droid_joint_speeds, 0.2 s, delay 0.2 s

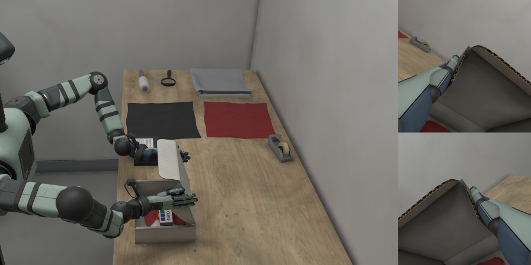R joints 110 28 26 108 -49 43 7, 594 -51 1078, 43 90 -4, 90 -43 -5, 23, tips 48 89 58, 22 120 82, 4 130 85, -14 122 81. L joints 103 39 38 111 -44 40 -2, 592 73 1077, 47 -88 -4, -88 -47 5, 23, tips 47 -89 59, 23 -120 81, 3 -129 86, -13 -123 80. Torso joints 772. Base. Camera 511 -1182 2041, 12 83 -55, 99 -10 6

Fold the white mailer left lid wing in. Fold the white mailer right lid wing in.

[0.03, 0.07, -0.30, 0.12, -0.17, -0.38, -0.40, 0.67, -0.003, -0.006, 0.009, 0.000, 0.000, 0.000, 0.000, 0.000, 0.000, 0.000, 0.000, 0.000, 0.06, 0.11, -0.27, 0.12, -0.06, -0.37, -0.35, 0.68, 0.000, 0.000, 0.000, 0.000, 0.000, 0.000, 0.000, 0.000, 0.000, -0.002, 0.005, 0.001, 0.000, 0.000, 0.000, 0.00]
